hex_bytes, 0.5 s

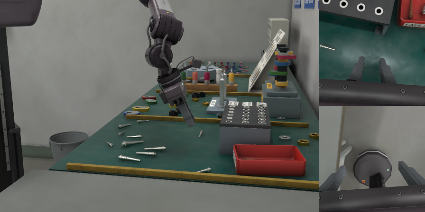R -489 307 808, 0 100 0, -99 0 -13, 110. L 86 315 1150, 43 90 2, -8 6 -100, 30. Base. Camera 1311, 0 23 97, 100 1 0

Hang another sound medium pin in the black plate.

80080080080080080000046489F85A7463A08ABB9A800800800
